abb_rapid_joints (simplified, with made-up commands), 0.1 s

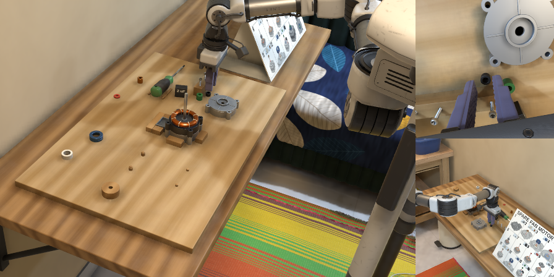R joints 64 103 -101 102 -79 77 16, 735 -124 58, 1 -1 -100, -33 94 -1, 22. Torso joints 618. Base. Camera -33 1008 898, 44 -66 -60, -79 -61 9
MoveAbsJ [63.6,103.5,-100.7,101.8,-79.1,77.0,16.2], v10, fine, tool0;
g_MoveTo 21.6;
Set_torso [617.8];
Set_base [0.0,0.0,0.0];

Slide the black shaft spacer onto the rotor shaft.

MoveAbsJ [63.3,102.5,-101.9,101.8,-80.3,76.0,16.5], v100, fine, tool0;
Set_base [0.1,0.0,0.0];
